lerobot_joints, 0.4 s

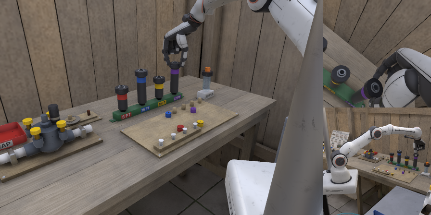R joints -19 54 45 10 61 -64, 803 362 968, 1 0 -100, 57 82 1, 29, tips 12 31 177, 28 98 178, 9 63 99, -14 59 88, -30 57 79. Torso joints 488. Base. Camera -270 280 1218, 90 12 -41, 13 -99 1
{"j1.pos": -19.3, "j2.pos": 53.7, "j3.pos": 45.4, "j4.pos": 10.5, "j5.pos": 60.7, "j6.pos": -63.7, "grip.pos": 21, "thumb_x.pos": 12.5, "thumb_y.pos": 30.7, "thumb_z.pos": 176.7, "index_x.pos": 28.3, "index_y.pos": 97.9, "index_z.pos": 178.3, "middle_x.pos": 9.1, "middle_y.pos": 63.4, "middle_z.pos": 98.8, "ring_x.pos": -13.9, "ring_y.pos": 59.4, "ring_z.pos": 88.2, "little_x.pos": -30.4, "little_y.pos": 57.0, "little_z.pos": 79.4, "t1.pos": 488.4, "forward.pos": 0.0, "left.pos": 0.0, "turn_left.pos": 0.0}

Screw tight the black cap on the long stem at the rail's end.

{"j1.pos": -19.3, "j2.pos": 53.6, "j3.pos": 45.6, "j4.pos": 10.3, "j5.pos": 60.7, "j6.pos": -63.5, "grip.pos": 24, "thumb_x.pos": 20.6, "thumb_y.pos": 26.6, "thumb_z.pos": 176.7, "index_x.pos": 20.8, "index_y.pos": 101.9, "index_z.pos": 178.1, "middle_x.pos": 9.1, "middle_y.pos": 63.4, "middle_z.pos": 98.5, "ring_x.pos": -14.0, "ring_y.pos": 59.3, "ring_z.pos": 88.4, "little_x.pos": -30.6, "little_y.pos": 57.0, "little_z.pos": 78.6, "t1.pos": 488.5, "forward.pos": 0.0, "left.pos": 0.0, "turn_left.pos": 0.0}
